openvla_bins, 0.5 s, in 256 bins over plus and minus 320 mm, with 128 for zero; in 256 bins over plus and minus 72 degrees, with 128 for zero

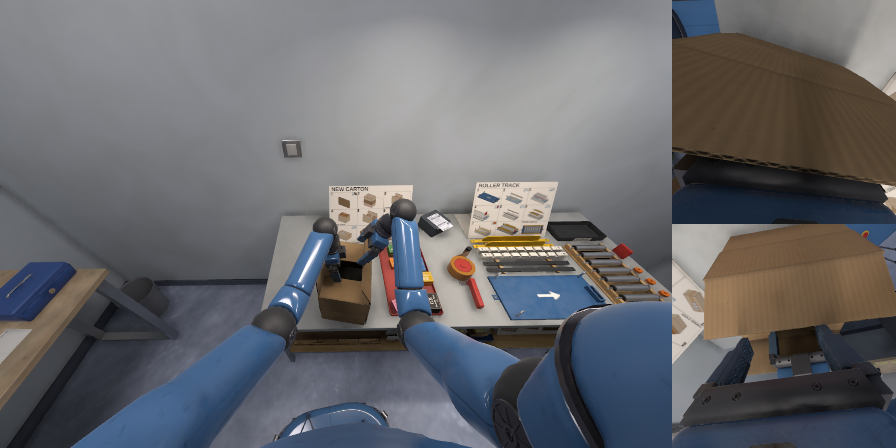R 93 93 802, -46 58 67, -8 72 -68, 92. L 6 168 862, 18 69 71, 4 -72 69, 94. Base. Camera 932, 0 -70 -72

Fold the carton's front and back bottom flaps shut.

121 142 143 127 112 142 255 128 128 128 128 128 128 254 128 128 128
